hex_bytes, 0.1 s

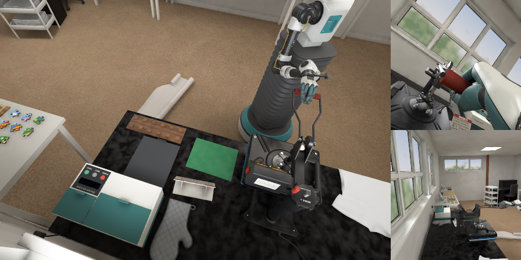R 608 756 709, -22 64 -73, -20 -76 -61, 0, tips 17 47 121, 20 55 127, 6 46 123, -11 44 119, -27 88 110. Base. Camera 1124, 4 83 56, 100 -4 0

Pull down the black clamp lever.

800800800800800800FFF800800800800800800800800800800800800800800800800800800
